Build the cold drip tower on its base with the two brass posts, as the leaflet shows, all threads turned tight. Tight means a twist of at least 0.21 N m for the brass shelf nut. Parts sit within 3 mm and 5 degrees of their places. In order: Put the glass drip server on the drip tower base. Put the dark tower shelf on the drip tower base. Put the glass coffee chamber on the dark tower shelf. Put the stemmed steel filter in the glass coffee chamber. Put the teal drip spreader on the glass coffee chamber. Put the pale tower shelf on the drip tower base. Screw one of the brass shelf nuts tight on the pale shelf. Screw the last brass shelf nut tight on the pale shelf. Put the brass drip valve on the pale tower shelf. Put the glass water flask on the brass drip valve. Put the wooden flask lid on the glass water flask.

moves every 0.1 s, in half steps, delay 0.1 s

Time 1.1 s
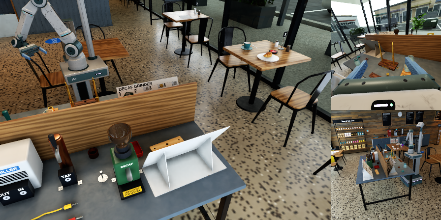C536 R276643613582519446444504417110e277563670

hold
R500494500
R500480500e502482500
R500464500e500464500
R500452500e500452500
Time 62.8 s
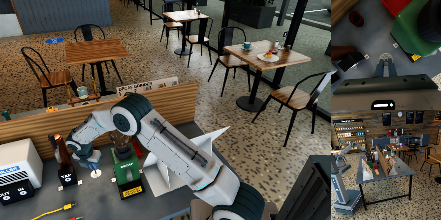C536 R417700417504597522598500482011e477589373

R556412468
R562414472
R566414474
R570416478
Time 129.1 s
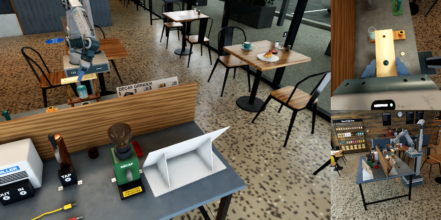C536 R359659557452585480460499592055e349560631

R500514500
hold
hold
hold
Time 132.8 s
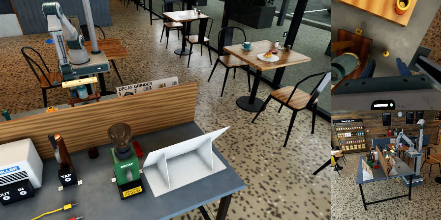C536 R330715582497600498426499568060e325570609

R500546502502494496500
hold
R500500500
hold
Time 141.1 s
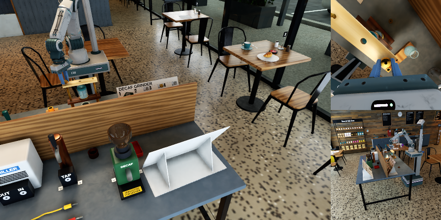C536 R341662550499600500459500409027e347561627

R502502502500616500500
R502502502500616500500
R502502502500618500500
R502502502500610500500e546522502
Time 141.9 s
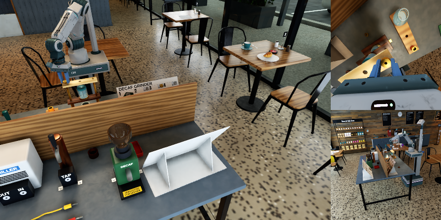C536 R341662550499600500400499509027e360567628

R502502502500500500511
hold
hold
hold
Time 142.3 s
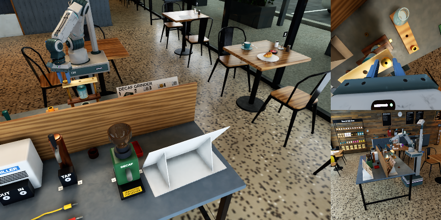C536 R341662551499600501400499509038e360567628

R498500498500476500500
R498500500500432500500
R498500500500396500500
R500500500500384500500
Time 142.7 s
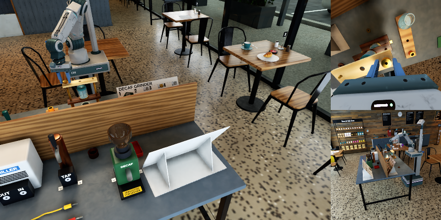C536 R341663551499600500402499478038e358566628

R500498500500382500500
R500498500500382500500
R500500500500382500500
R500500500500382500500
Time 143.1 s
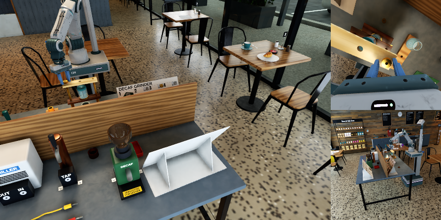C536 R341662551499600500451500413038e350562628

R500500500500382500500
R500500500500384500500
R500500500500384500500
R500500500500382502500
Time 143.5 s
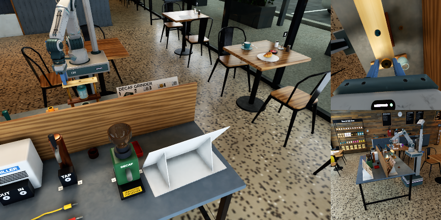C536 R341662551499600500531500405038e343560627

R500500500500382502500
R500500500502382500500
R498500500502382500500
R498500498500382500500
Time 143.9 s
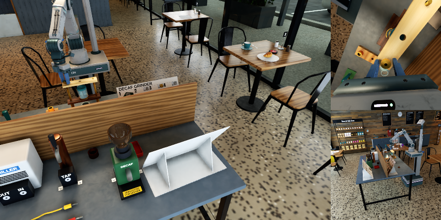C536 R341662550499600500592501460038e337559626

R500500500500384500500
R500500500500384500500
R500500500500382500500
R500500500500382500500
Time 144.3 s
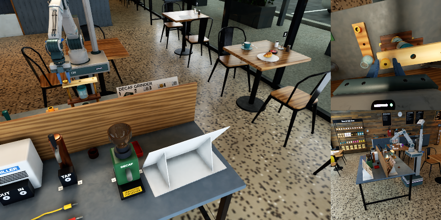C536 R341663550499600500591501541038e331559625

R500498500500382500500
R500498500500382500500
R500500500500382500500
R500500500500382500500
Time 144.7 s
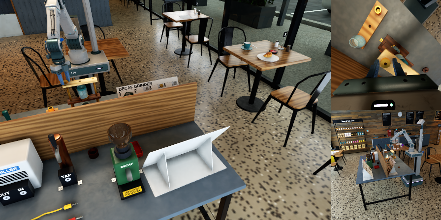C536 R341662550500600500531500595038e326558624

R500500500500384500500
R500500500500384500500
R500502502500382500500
R500500500500382500500
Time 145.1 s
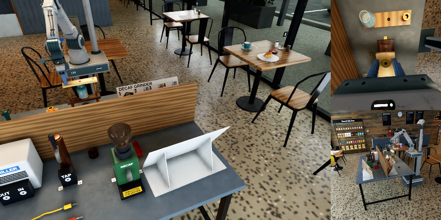C536 R341662550499600500450500587038e320559623

R500500500500382500500
R500500500500382500500
R498500500500382500500
R498500500500382500500
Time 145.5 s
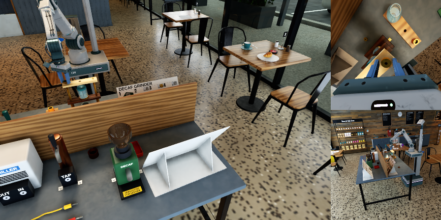C536 R341662550499600501402499521038e314560621

R500500500500408500500
R500500500500452500500
hold
hold
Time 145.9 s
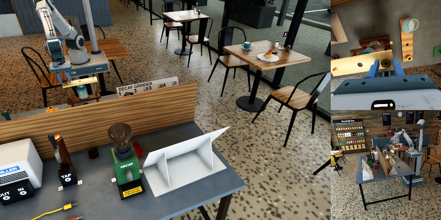C536 R341662550499600500405499469038e310562620

R500500500500502498462
hold
R500500502500500500500
hold
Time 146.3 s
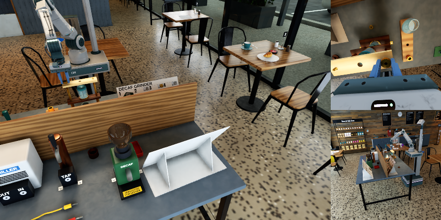C536 R341662550499600500405499469027e309562620

hold
hold
R500500502500544500500
R500500502500588500500
R500500502500610500500
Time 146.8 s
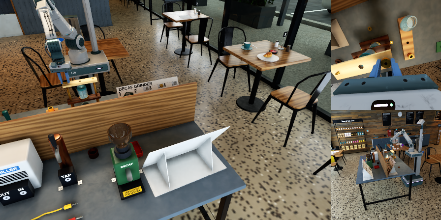C536 R341662550499600500401499488027e310561620

R500500502500612500500
R500500502500612500500
R500500502500612500500
R500500502500612500500
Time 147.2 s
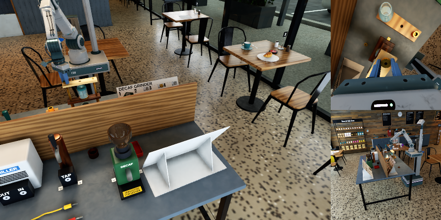C536 R341662550499600500421499561027e316560622

R500500502500612500500
R500500502500612500500
R500500502500614500500
R500500502500614500500
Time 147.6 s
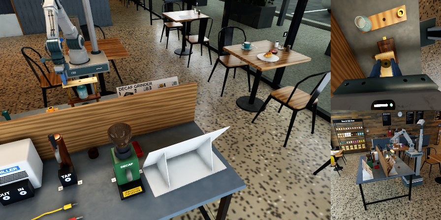C536 R341662550499600500487500599027e321559623

R500500502500612500500
R500500502500612500500
R500500502500612500500
R500500502500612500500
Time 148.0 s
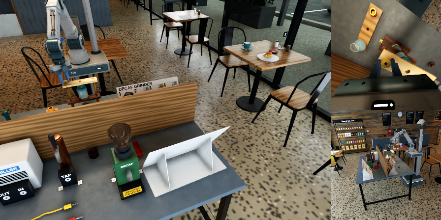C536 R341663550499600500562500579027e327559624

R500500504500612500500
R500500504500612500500
R500500504500612500500
R500500504500612500500
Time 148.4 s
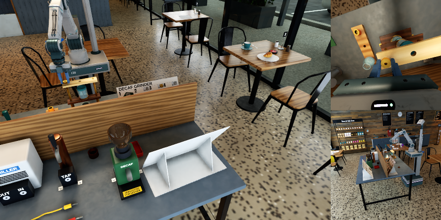C536 R341663550499600500599501512027e332559625

R500500504500614500500
R502498504500614500500
R502498504500612500500
R502498504500612498500
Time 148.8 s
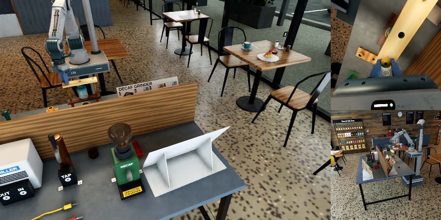C536 R341663550499600500578501437027e337559626

R502498504500612498500
R502498504500612500500
R502498504500612500500
R502498504500612500500
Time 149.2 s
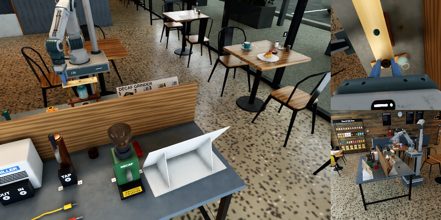C536 R341663550499600500511501401027e343560626

R502498502498612500500
R502498502498612500500
R502498502498612500500
R502498502498612500500
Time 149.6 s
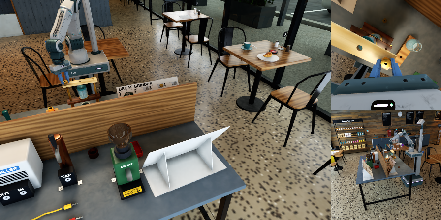C536 R341663550499600501437500422027e349562627

R502498502498612500500
R502498502500612500500
R502498502500606500500e556526502
R502498502500568500500
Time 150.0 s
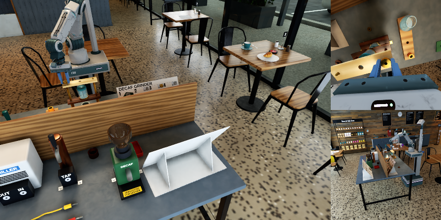C536 R341663550499600500401499490027e356565628

R502498502500528500500
hold
hold
R502498502500500500511
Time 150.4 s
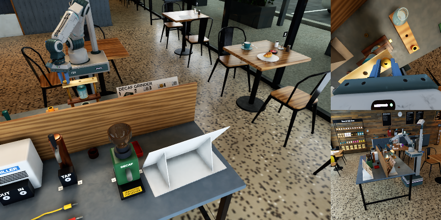C536 R341663550499600500401499511027e362567628

hold
hold
hold
R498500500500492500500
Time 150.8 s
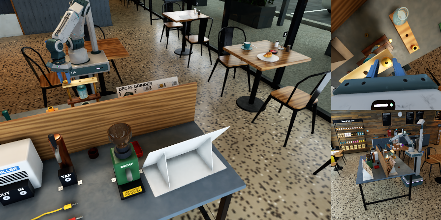C536 R341662551499600500401499511038e362567628

R498500500500456500500
R498500500500416500500
R500498498500394500500
R500498500500388500500
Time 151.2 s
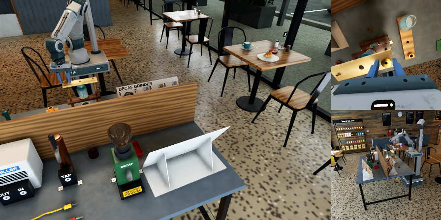C536 R341663551499600500404499472038e359566628

R500500500500388500500
R500500500500390500500
R500500500500390500500
R500500500500390500500
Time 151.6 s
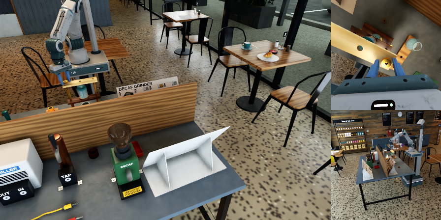C536 R341663550499600500452500412038e351562627

R500500500500390500500
R500500500500388500500
R500498500500388500500
R500500500500390502500
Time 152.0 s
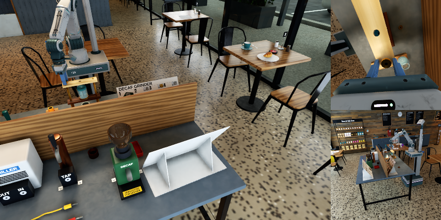C536 R341663550499600500529500404038e344560627

R500500500500390502500
R500500500502390500500
R500498500502390500500
R500500500500390500500
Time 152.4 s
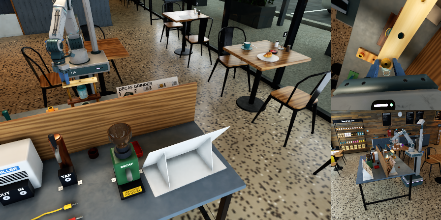C536 R341663550499600500588501452038e338559626

R500500500500388500500
R500500500500388500500
R500500500500390500500
R500500500500390500500
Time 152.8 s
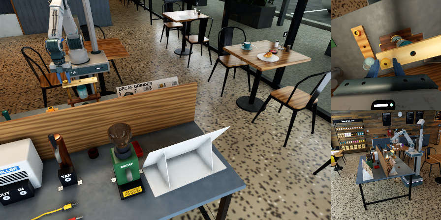C536 R341662550499600500596501529038e333558625

R500500500500390500500
R500500500500390500500
R500500500500388500500e482502498
R500500500500388500500
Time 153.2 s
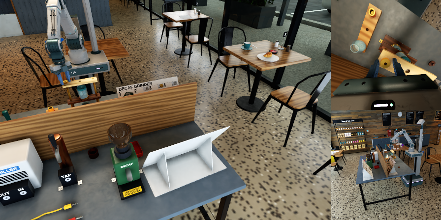C536 R341663550500600500547500588038e327558624

R500498500500390500500
R498500500500390500500
R498500500500390500500
R500500500500388500500
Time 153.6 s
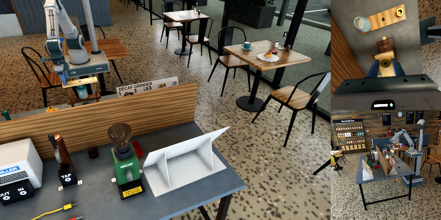C536 R341663550500600500471500596038e323559623

R500500500500388500500
R500500500500390500500
R500500500500390500500
R500500500500390500500
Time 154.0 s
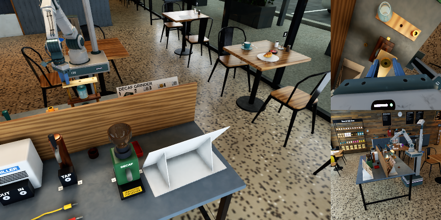C536 R341662550499600501412499547038e318560622

R500500500500390500500
R500500500500396500500
R500500500500432500500
hold
